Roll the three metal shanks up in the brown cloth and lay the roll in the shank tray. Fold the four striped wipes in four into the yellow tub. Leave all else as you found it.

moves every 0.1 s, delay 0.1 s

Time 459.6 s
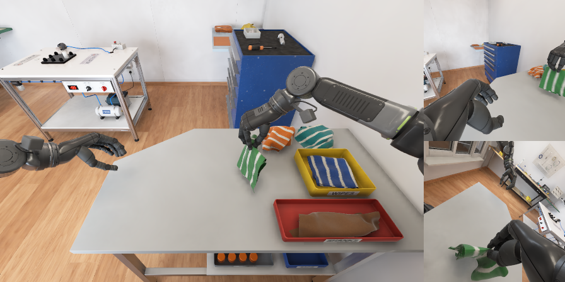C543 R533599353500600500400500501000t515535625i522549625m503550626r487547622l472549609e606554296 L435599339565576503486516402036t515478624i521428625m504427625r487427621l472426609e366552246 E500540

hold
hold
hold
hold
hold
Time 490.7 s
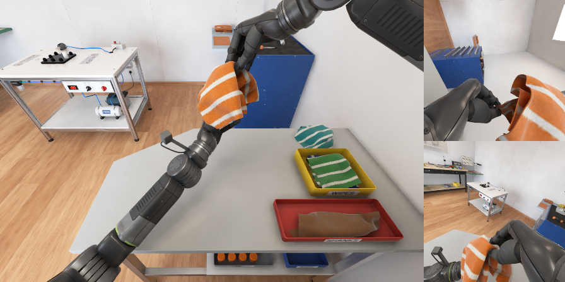C543 R515542357458590490458491590000t515538626i523552626m503550627r488547622l473549609e603532295 L519572362581445520512482402000t514462626i521449626m504451626r487453622l473451609e436622274 E500540

Lt503474489i498514494m501508495
Lm501508496
hold
Lt504476490
hold
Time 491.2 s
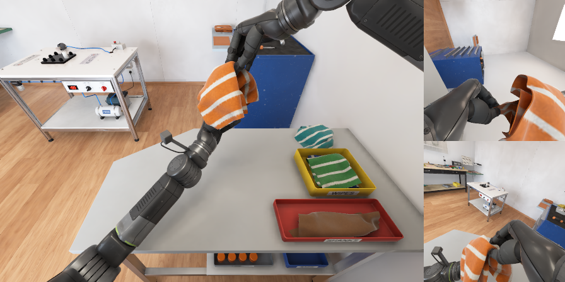C543 R515542357458590490458491590000t515538626i523552626m503550627r488547622l473549609e603532295 L519572362581445520512482402000t514460625i518451625m505452626r487453622l473452609e436622274 E500540

hold
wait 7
R501499498500497499500 L495498500501503501500
R502500497501493498500 L489498502502506504500
R503501497501490497500 L483498505502508506500
R503501496501488496500 L479497507502510508500
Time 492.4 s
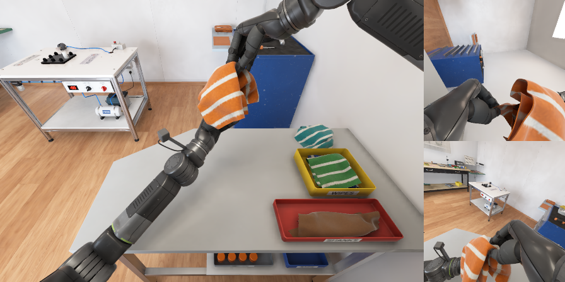C543 R516542356460591488454491589000t515538626i523552626m503550627r488547622l473549609e602532295 L517572362583447517509483402000t514461625i518451625m505452626r487453622l473452609e431620276 E500540

R504502496502487496500 L477496507503512509500
R504503495502486496500 L477495507504512510500e466471515
R503504495501488497500 L479495506504511511500e474474512
R501503495501490497500 L481494505504511512500
R500505495501491498500 L481492505504511512500
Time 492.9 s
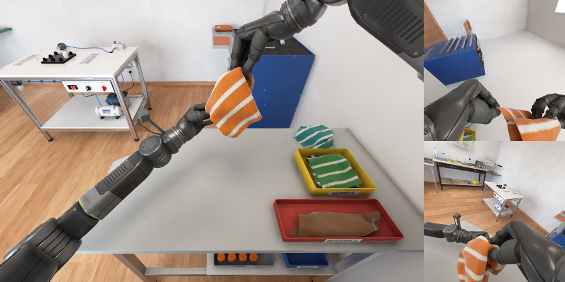C543 R518544354469593483436493576000t516538626i523552626m503550627r488547622l473549609e601534297 L507571365592460498493489401000t514461625i518451625m505452626r487453622l473452609e414606284 E500540

R499506495500492498500 L482489505505510512500
R500508496500492498500 L482486505505510513500
R500508495500493498500 L483485504506510514500
R500508495500494498500 L484484504506509515500
R500508496500495498500 L486483503506508515500
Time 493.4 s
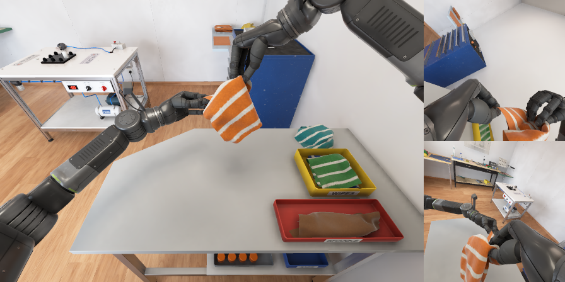C543 R519548353475594479426495567000t516538626i523552626m503550627r488547622l473549609e600537298 L499568367596480480478493403000t514461625i518451625m505452626r487453622l473452609e405591290 E500540

R500508497 L488484502506507515500
R500509498499499499500 L490485501507506515500
R500508499 L492486500507505515500
R499509499498500500500 L492485498507504515500
R498509499497500501500 L493485498507504516500
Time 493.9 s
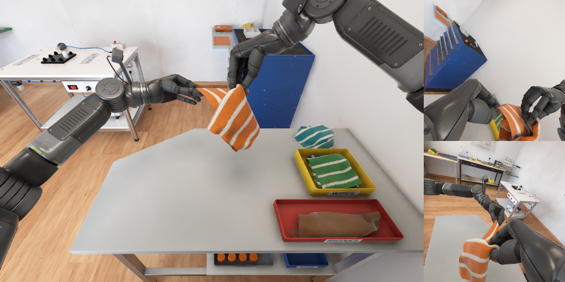C543 R518553352478595477422497562000t515538626i523552626m503551627r488547622l473549609e599539299 L493561368593511466466496406000t514461625i518450625m505452626r487453622l473452609e403576295 E500540

R497508499496500501500 L494485498507504516500e499469507
R496508499496500502500 L495485498508504516500
R496509499496500502500 L494485497508504516500
R496509500495500502500 L495486496508503516500
R496507500495500502500 L496486496507503514500
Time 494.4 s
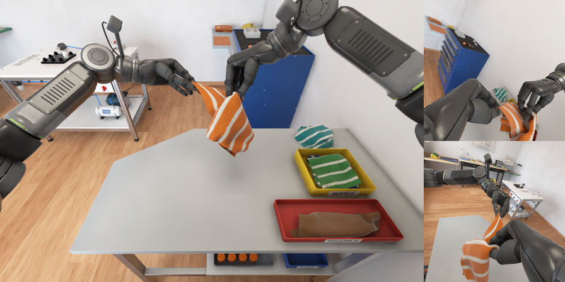C543 R516557352476593472422498562000t515538626i523552626m503551627r487548622l473549609e599542300 L490556368585537463461498408000t515461625i517450625m505452626r487453622l473452609e402562298 E500540

R496507499495500503500e497503502 L497487496507502513500
R497507499496500503500e499504501 L498489496506502512500
R498505500497501502500 L499490496505502509500
R499505499497501501500 L500493497504501507500
R500502499
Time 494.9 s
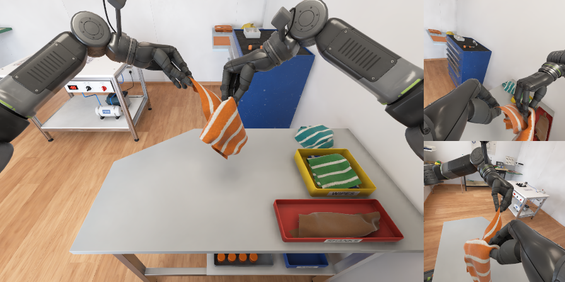C543 R514561352471589465421499562000t515538626i523551626m503551627r487549622l473549609e597545301 L488552366571561466457499410000t515461625i517449626m505452626r487453622l473452609e403552300 E500540

L499496499
L499497499500500500500
hold
hold
hold
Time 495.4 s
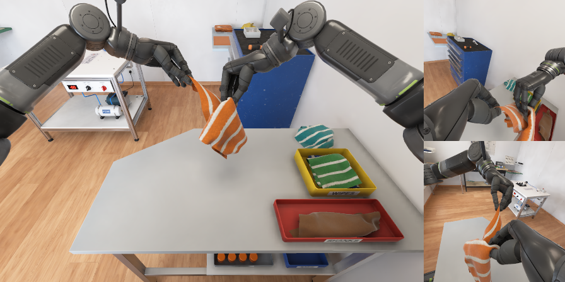C543 R513561352471588464422500562000t515538626i523551626m503551627r487549622l473549609e597545301 L488551366569565467457499410000t515461625i517449626m505452626r487453622l473452609e403550300 E500540

R504501498499501500500t502523491i497491496m501493496r500501500l499502500 L499496499502501502500
R506503498498502501500t501508496i498503499m501504498r500508500l498509501 L499495499503501505500
R509504497496503502500t500490499i499515501m501516499r500518500l498520501 L499494498504501508500
R511505497495504503500t501482499i499517500m501521500r500518500l500521500 L499494497505500510500
R511505497495505504500t501479500i500517499m500515498r501513498l501514499 L500494496506501512500
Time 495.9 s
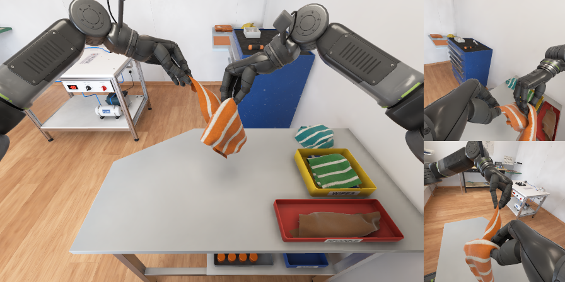C543 R515562351469587462423500564003t515540624i521557626m504558626r487558623l471559610e599546300 L487550366564570468457499410000t515461625i517449626m505452626r487453622l473452609e404548300 E500540

R511505497495505504500t500489500i500509499m500507499r501510498l501508499 L500495495507501514500
R511506497495505505500m500501499r500504499l501504499 L501496495508502515500e505480500
R512507497495506505500l501502500 L500495495508502516500
R513508496494506506500t500501500 L500495495508501517500
R513509496494506506500r500499500 L500496495509501517500
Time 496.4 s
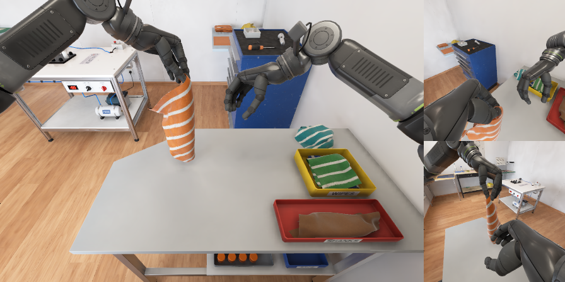C543 R520566350458580458429500570037t515520624i521573625m504573625r488574621l472575609e605551296 L486549365544587477455499411000t515461625i517449626m505452626r487453622l473452609e405539300 E500540

R513509496494507507500 L501496494509501517500
R512509496495507507500 L501496494509501517500
R512509496495507507500 L500497494509501518500
R511509496494507506500 L500497495509501517500
R510509496495507506500 L500498494508501516500
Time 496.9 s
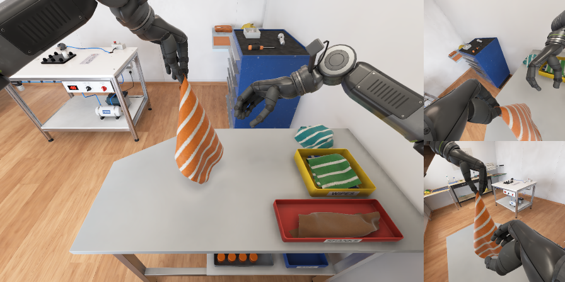C543 R526571349444570456438499578037t515521624i521573625m504573625r488573621l473575609e613558290 L484548363515598492454500411000t515461625i517449626m505453626r487453622l473452609e409530300 E500540

R509510497495507507500 L501498494508501515500
R509511496495507507500 L501499494508501516500e508486498
R509512496495508507500 L501500494509501516500e509485498
R508513495495509508500 L501501494509501517500e510485498
R508514495495510509500 L501502493509501517500
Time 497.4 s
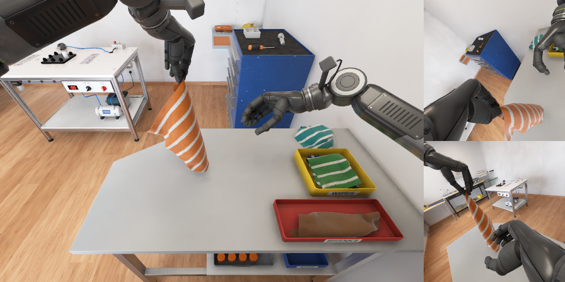C543 R530576347431559458448500586037t515521624i521573625m504573625r488573621l473575609e619563283 L484548361487599506453500412000t516461625i517449626m505453626r487453622l473452609e413523299 E500540

R508514495496510510500 L501502493509501517500
R508515495496510510500 L500502494510501517500
R507516495496510509500e511509481 L500503494509501517500
R507516495496510509500 L500503493509501516500
R506515495497509509500 L500504494509501515500
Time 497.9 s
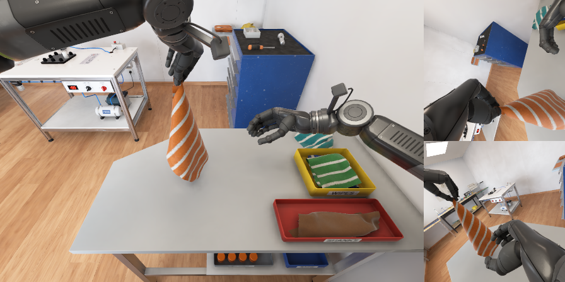C543 R534583346416543468464500593037t515521624i521573625m504573625r488573621l473575609e625570273 L483549359459588523451500413000t516461625i517449626m505453626r487453622l473452609e418517299 E500540

R505515495497509509500 L500503494508501514500
R504513496498508508500 L500503495507501513500
R503512496498507507500 L500503495506500512500
R503509496499506506500 L500503496506500509500e510494500
R502507497499505505500 L499502496504500507500e507494499
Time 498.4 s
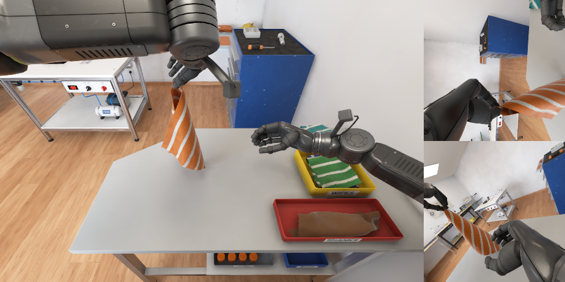C543 R537590345406529480479500598037t515521624i521573625m504573625r488573621l473575609e628575264 L483551358440572534450500413000t516461625i517449626m505453626r487453622l473452609e423513299 E500540

R501503498 L499500497
L499499499501500501500
hold
L499500499
hold
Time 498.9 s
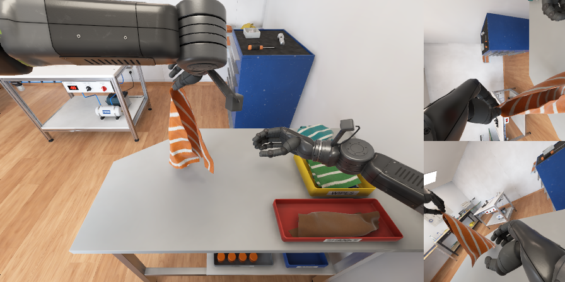C543 R538592344404524484483500599037t515521624i521573625m504573625r488573621l473575609e629578262 L483551357436567537450500413000t516461625i517449626m505453626r487453622l473452609e425512299 E500540

R499499499500501500500
hold
L498499498
hold
hold
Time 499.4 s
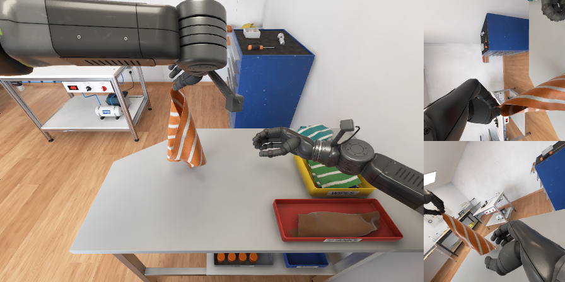C543 R538592344404524484484500599037t515521624i521573625m504573625r488573621l473575609e629578262 L483551357436567537450500413000t516461625i517449626m505453626r487453622l473452609e425512299 E500540

hold
hold
hold
hold
hold
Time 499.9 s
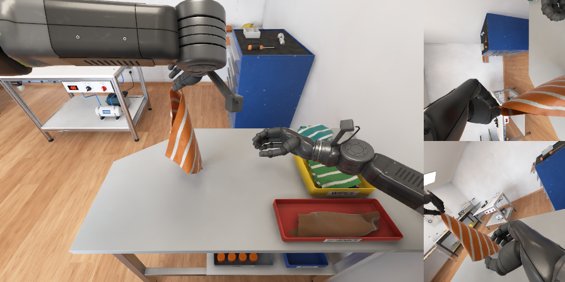C543 R538592344404524484484500599037t515521624i521573625m504573625r488573621l473575609e629578262 L483551357436567537450500413000t516461625i517449626m505453626r487453622l473452609e425512299 E500540

hold
hold
hold
hold
hold
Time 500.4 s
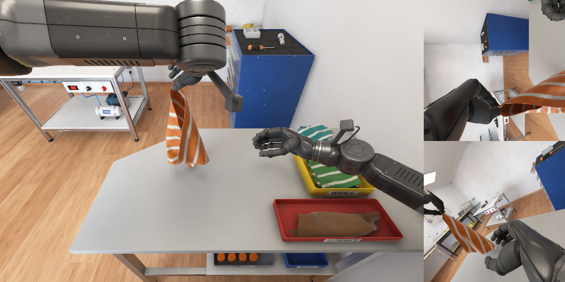C543 R538592344404524484484500599037t515521624i521573625m504573625r488573621l473575609e629578262 L483551357436567537450500413000t516461625i517449626m505453626r487453622l473452609e425512299 E500540

hold
hold
hold
hold
hold
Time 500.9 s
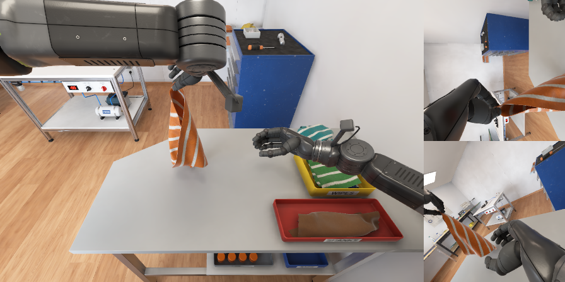C543 R538592344404524484484500599037t515521624i521573625m504573625r488573621l473575609e629578262 L483551357436567537450500413000t516461625i517449626m505453626r487453622l473452609e425512299 E500540

hold
hold
hold
hold
hold
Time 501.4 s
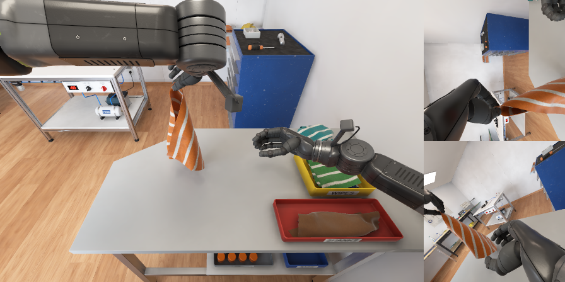C543 R538592344404524484484500599037t515521624i521573625m504573625r488573621l473575609e629578262 L483551357436567537450500413000t516461625i517449626m505453626r487453622l473452609e425512299 E500540

hold
hold
hold
hold
hold
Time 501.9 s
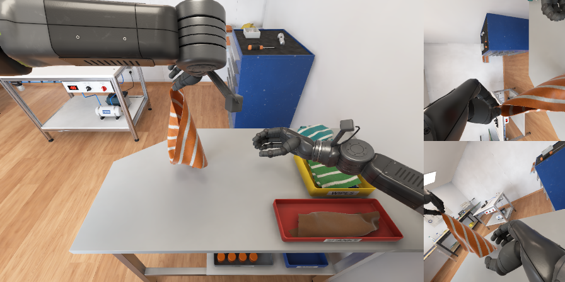C543 R538592344404524484484500599037t515521624i521573625m504573625r488573621l473575609e629578262 L483551357436567537450500413000t516461625i517449626m505453626r487453622l473452609e425512299 E500540

hold
hold
hold
hold
hold
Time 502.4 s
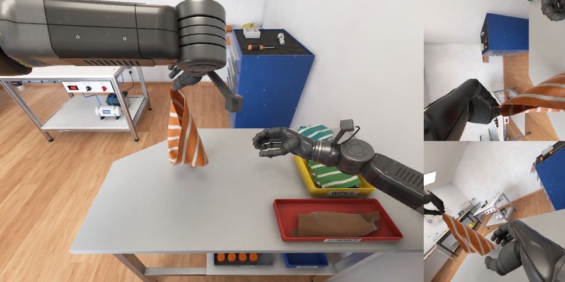C543 R538592344404524484484500599037t515521624i521573625m504573625r488573621l473575609e629578262 L483551357436567537450500413000t516461625i517449626m505453626r487453622l473452609e425512299 E500540

hold
hold
hold
hold
hold
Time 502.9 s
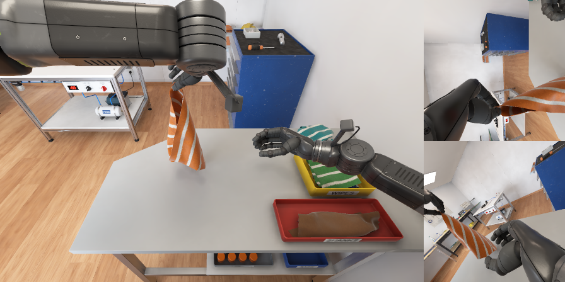C543 R538592344404524484484500599037t515521624i521573625m504573625r488573621l473575609e629578262 L483551357436567537450500413000t516461625i517449626m505453626r487453622l473452609e425512299 E500540

hold
hold
hold
hold
hold
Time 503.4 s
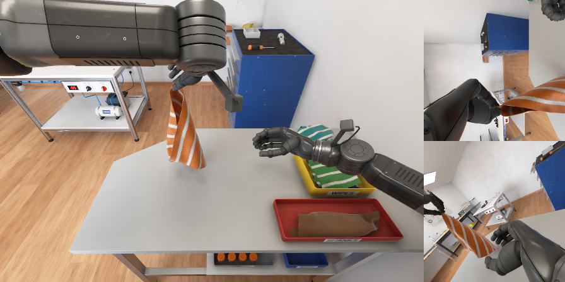C543 R538592344404524484484500599037t515521624i521573625m504573625r488573621l473575609e629578262 L483551357436567537450500413000t516461625i517449626m505453626r487453622l473452609e425512299 E500540

hold
hold
hold
hold
hold
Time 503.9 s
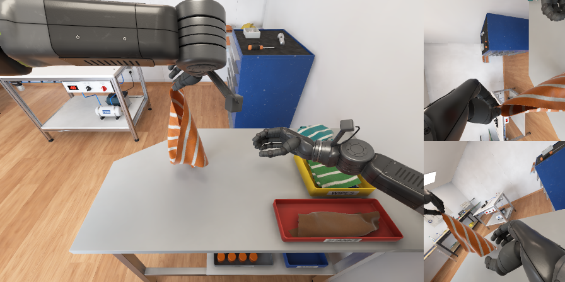C543 R538592344404524484484500599037t515521624i521573625m504573625r488573621l473575609e629578262 L483551357436567537450500413000t516461625i517449626m505453626r487453622l473452609e425512299 E500540

hold
hold
hold
hold
hold
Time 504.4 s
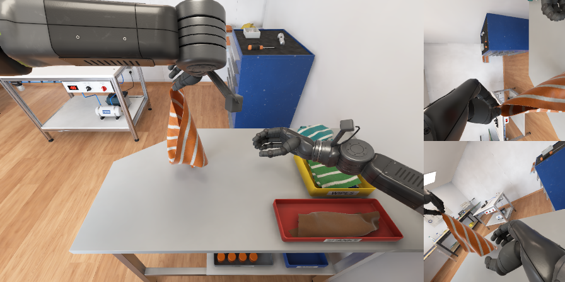C543 R538592344404524484484500599037t515521624i521573625m504573625r488573621l473575609e629578262 L483551357436567537450500413000t516461625i517449626m505453626r487453622l473452609e425512299 E500540

hold
hold
hold
hold
hold
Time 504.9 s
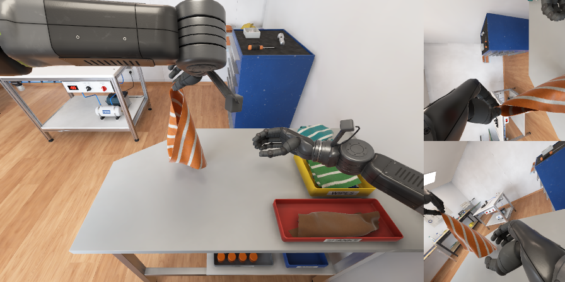C543 R538592344404524484484500599037t515521624i521573625m504573625r488573621l473575609e629578262 L483551357436567537450500413000t516461625i517449626m505453626r487453622l473452609e425512299 E500540

hold
hold
hold
R498499497500501500500t500501500i500499500m500499500r500499500l500499500 L499499499500498500500
R496500495500503500500t500502500r500497500l500497500 L499499500500496500500
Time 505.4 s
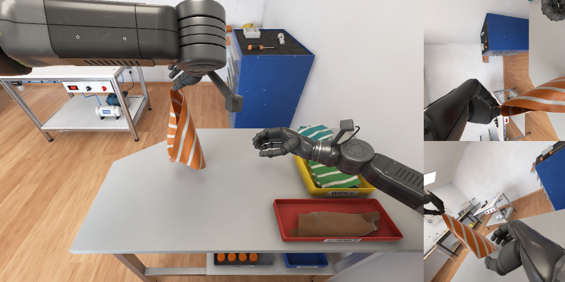C543 R537592344404524485484500599037t515521624i521573625m504573625r488573621l473575609e629578262 L483551357436567537450500413000t516461625i517449626m505453626r487453622l473452609e425512299 E500540

R495502493500505500500t500509499i500496500m500498500 L499499500500494499500
R494503493500507499500t499500500i500499500m500500501 L499499500500492499500
R493503492500508499500t500507499i500496500m500498500 L498499501499490499500
R492502491500509499500t500498501i500499500m500498500 L498499502499489499500
R492504490500510500500t501505499i500497499m500498499 L498499502500488498500
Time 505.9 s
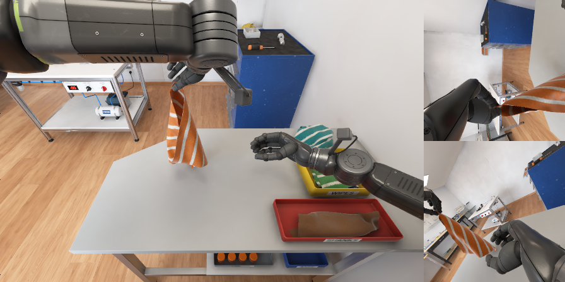C543 R535594342403525495495500600028t515527624i521569625m504571625r488570621l473572609e630575259 L483551358432568528462500407000t516461625i517449626m505453626r487453622l473452609e429512300 E500540

R491503490501510500500t500497501i500501500m500499500 L499498501500488498500
R489503489500511500500 L498498501500487498500
R489503489500511499500 L498498501500486498500
R490504489500512499500t500498500 L498499502500486498500e518499502
R489506489500512499500 L498499502500486498500
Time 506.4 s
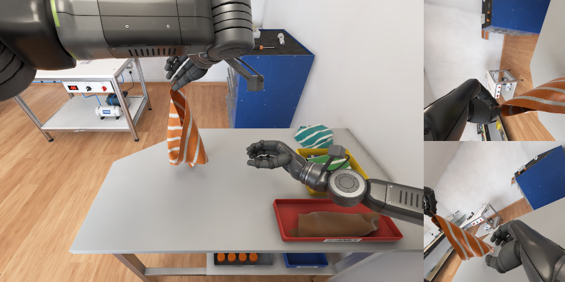C543 R531596338404525511512500599029t515525625i521569625m504570625r488570621l473572609e632564262 L482551358430570513482500402000t516461625i517449626m505453626r487453622l473452609e437513302 E500540

R488505490500512499500 L498498502500486498500
R488505490499512498500 L498499502500486498500e518499500
R488505491499512498500 L498499502500487498500e519495498
R488504491500512499500 L498498501500487498500
R487504492500511499500 L497498501501487498500
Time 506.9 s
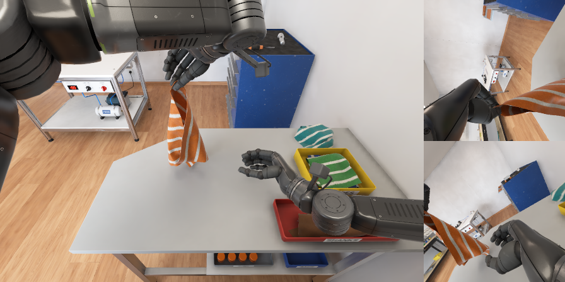C543 R526599334409527531533500595030t515524624i521569625m504569625r488570621l473572609e629563268 L482552359432573496506500400000t516461625i517449626m505453626r487453622l473452609e445512302 E500540

R487504493500511499500 L497500501501488498500e515500500
R486503494500512499500 L497500502501488498500
R485503493500512499500 L498499502501487497500
R484503493499513499500e473524524 L498500501501486497500
R483503493499513499500 L497501501501486497500e511512505
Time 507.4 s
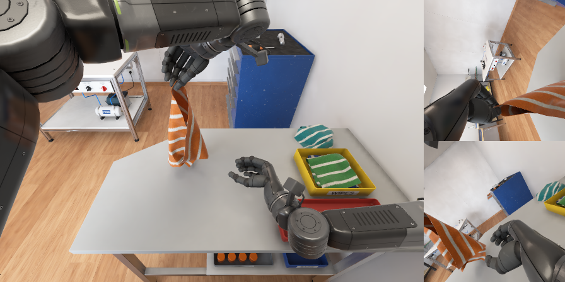C543 R520601332418529549551500586030t515524624i521569625m504569625r488570621l473572609e620571279 L481552360437576482529500404000t516460625i517449626m505453626r487453622l473452609e452513302 E500540

R482503493499513499500 L497502501501487497500
R481503494500514499500 L496502502501487497500e514505501
R481503494499514499500e458531519 L497502501502487498500e517499497
R482503494499513499500 L498501501502487498500e518499496
R484503495499512499500 L498502500502488497500
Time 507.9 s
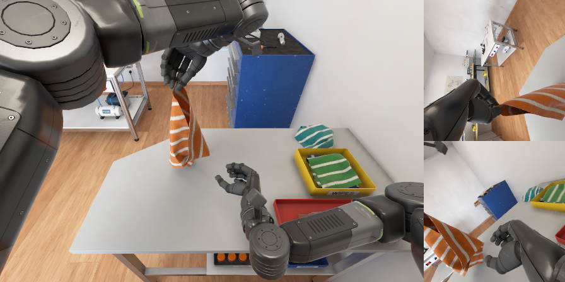C543 R511604329433531568571500570030t515524624i521569625m504569625r488570621l473572609e602584291 L481553360448579468553500415000t516460625i517448626m505453626r487453622l473452609e459516302 E500540

R484502495499512499500 L497501500502488497500e513502499
R485502496499511499500 L497503500502490498500t501477490e513501498
R485501496499509499500e468518502 L497501501502491499500
R487501497500507499500e476527491 L498501500501493499500e510503499
R491501497500506500500e483534481 L498500500501494499500
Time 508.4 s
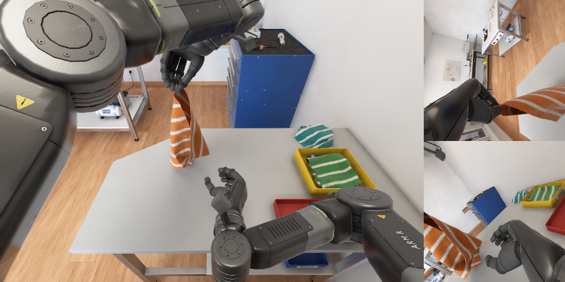C543 R505605328447534578583500556030t515524624i521569625m504569625r488570621l473572609e583595295 L480555361458582462568500426000t516460625i517448626m505453626r487453622l473452609e465517301 E500540

Re491526483 L499500499501497499500
R499499499500501500500
hold
hold
hold
hold
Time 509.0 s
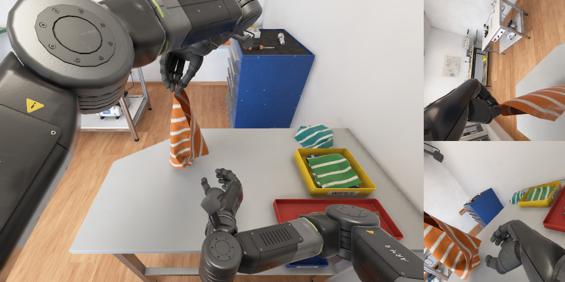C543 R503606328451534580585500552030t515524624i521569625m504569625r488570621l473572609e578604290 L480555361460583461570500429000t516460625i517448626m505453626r487453622l473452609e467517301 E500540

hold
R498499499
hold
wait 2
R493499499500502500500t500502500i500498500m500498500r500498500l500499500e490509495
R486499500500504500500t500506499e479518489
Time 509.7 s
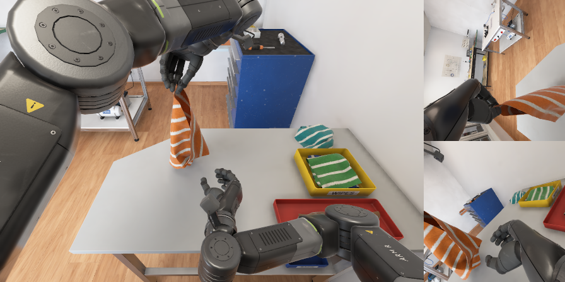C543 R503606328451534580585500552030t515524624i521569625m504569625r488570621l473572609e578604290 L480555361460583461570500429000t516460625i517448626m505453626r487453622l473452609e467517301 E500540

R480500502500506500500t500501500m500499500l500499500e469524485
R476500503501507500500e464524483
R474501504501508500500e459522483
R474501505500509500500e457516484
R476501507499509500500e459511486
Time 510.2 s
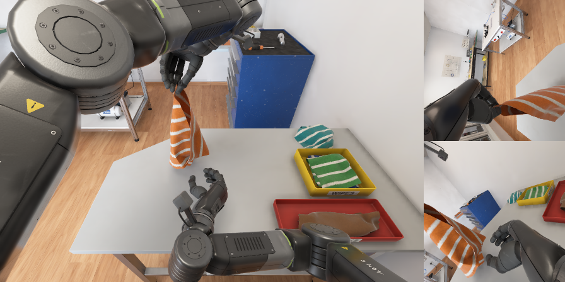C543 R493606329459534585590500544027t515526624i521567625m504568625r488568621l472571609e562615283 L480555361460583461570500429000t516460625i517448626m505453626r487453622l473452609e467517301 E500540

R478500509499509500500e460506488
R479501514499510499500e461502491
R481502517498511499500e463496495
R487502517498508499500e475492502
R494501514499504500500e489491508
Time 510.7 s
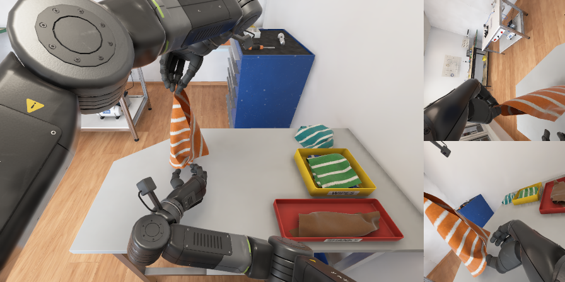C543 R483608336475537590596500527027t515526624i521567625m504568625r488568621l472571609e542617278 L480555361460583461570500429000t516460625i517448626m505453626r487453622l473452609e467517302 E500540

R501500513e501492511
R505500513e505493510
R507500512500500500500e508494510
R507500511e509494510
R507499509e509494510
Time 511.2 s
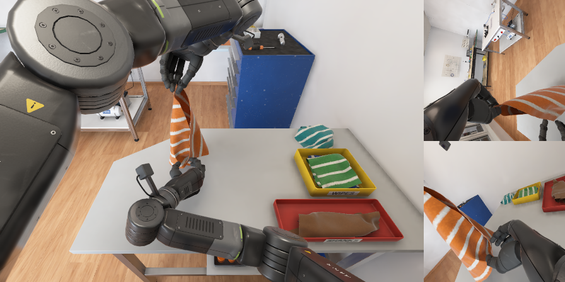C543 R483609343478538590597500523027t515526624i521567625m504568625r488568621l472571609e541613282 L480555361460583461570500429000t516460625i517448626m505453626r487453622l473452609e467517301 E500540

R508500508e510494509
R508500506e509494508
R507499504e508495507
Re505497504
hold
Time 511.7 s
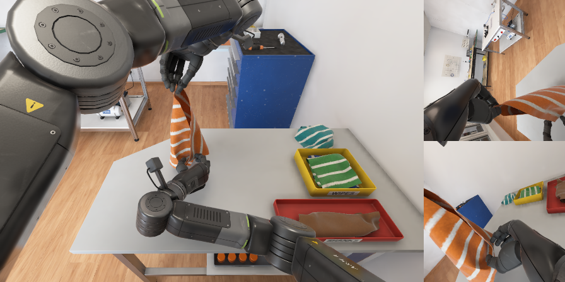C543 R487609348478537590597500523027t515526624i521567625m504568625r488568621l472571609e546610286 L480555361460583461570500429000t516460625i517448626m505453626r487453622l473452609e467517301 E500540

R500499499
hold
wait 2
Rm500499500l500499500
R499499499t500505500i500496500m500495500r500496500l500495500
hold
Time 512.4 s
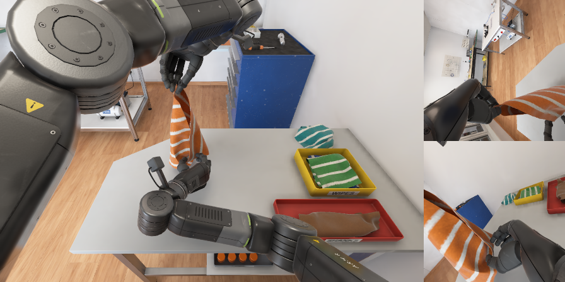C543 R487609348478538590597500523027t515526624i521567625m504568625r488568621l472571609e546610287 L480555361460583461570500429000t516460625i517448626m505453626r487453622l473452609e467517301 E500540

R498499499t500505500i500496500m500495500r500496500l500494500
Rt500504500i500495500m500495500r500496500l500494500
R498499498t500504500m500495500r500496500l500494500
Rt500504500i500495500m500495500r500496500l500494500
R499499499t500504500i500495500m500495500r500496500l500494500
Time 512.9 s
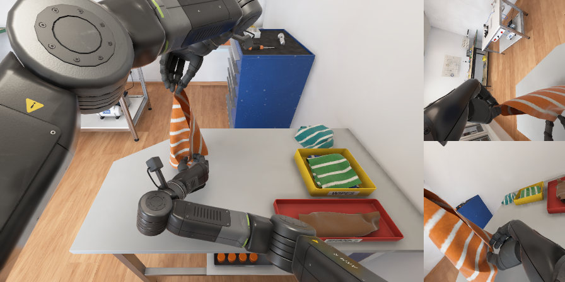C543 R486609348478538590597500523013t515533624i521561625m504560626r488562621l472561610e545610287 L480555361460583461570500429000t516460625i517448626m505453626r487453622l473452609e467517301 E500540

R499499499t500504500i500495500m500495500r500496500l500494500
Rt500504500i500495500m500494500r500495500l500494500
Rt500505500i500495500m500494500r500495500l501494500
Rt500505500i500495500m500494500r500495500l501495500
Rt500506500i500494499m500495499r500495500
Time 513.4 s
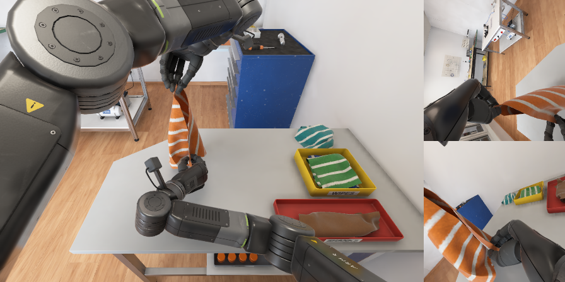C543 R486609348478538590597500523000t515538625i521554626m504552626r488555621l472552610e545610287 L480555361460583461570500429000t516460625i517448626m505453626r487453622l473452609e467517301 E500540

Rt500508499i500493498r500495500
Rt500509497i499494498r500495500
Rt501517494i498490497m501493497
Rt502525489i498486494m501491495
Rt503526489i498485494
